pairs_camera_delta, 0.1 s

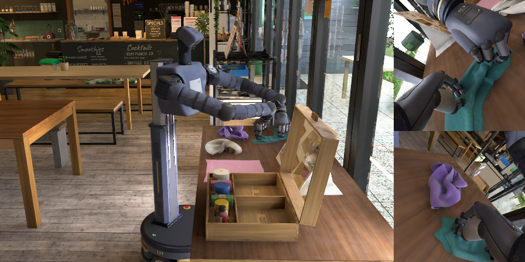R 360 35 2283, 2 95 30, -25 -29 92, 0, tips 15 40 125, 24 50 126, 8 53 126, -10 41 57, -22 41 52. L 494 27 2325, 1 96 30, -4 -29 95, 6, tips 15 -36 124, 24 -57 125, 6 -57 125, -10 -40 65, -22 -39 59. Base. Camera 743, -2 -95 -30

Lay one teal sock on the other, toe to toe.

R: position x=-6 y=-6 z=-3 grip=+1 thumb thumb_x=+3 thumb_y=+24 thumb_z=-10 index index_x=-3 index_y=-11 index_z=-5 middle middle_x=-2 middle_y=-12 middle_z=-7 ring ring_x=+0 ring_y=+2 ring_z=-1 little little_x=+0 little_y=+1 little_z=-1 | L: position x=+0 y=+0 z=+0 grip=+1 thumb thumb_x=+0 thumb_y=+0 thumb_z=+0 index index_x=+0 index_y=-1 index_z=+0 middle middle_x=+0 middle_y=+0 middle_z=+0 ring ring_x=+0 ring_y=+0 ring_z=+0 little little_x=+0 little_y=+0 little_z=+0 | base forward=+0 left=+0 turn_left=+0.0
